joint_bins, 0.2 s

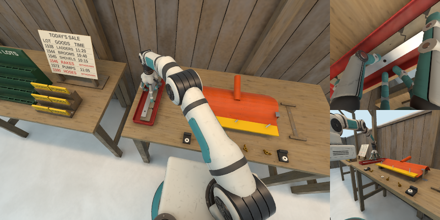R joints -36 69 49 0 62 -54, 643 426 50, 0 0 -100, -1 100 0, 41, tips 0 -29 147, 113 -37 129, 17 23 146, -17 24 147, -113 -36 129. Torso joints 751. Base. Camera 11 203 832, 52 10 -85, 20 -98 0

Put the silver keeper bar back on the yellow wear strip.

128 133 126 128 125 128 67 128 128 128 128 128 128 128 128 128 128 128 128 128 128 128 128 128 128 128
